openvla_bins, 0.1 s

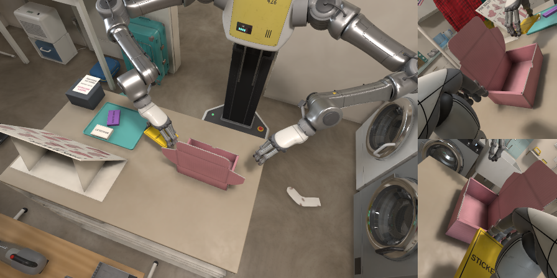R -181 -20 938, -5 61 79, 78 51 -35, 104, tips 7 -22 127, 25 110 136, 6 109 135, -11 108 131. L 229 50 871, -18 58 79, 90 -23 37, 104, tips 9 10 133, 25 -112 135, 6 -113 135, -11 -113 132. Base. Camera 896, 5 -55 -84

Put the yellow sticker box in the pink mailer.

143 134 125 128 124 122 246 128 128 128 128 128 128 128 128 128 128 128 128 128 128 128 128 128 128 254 128 128 128 128 128 128 128 128 128 128 128 128 128 128 128
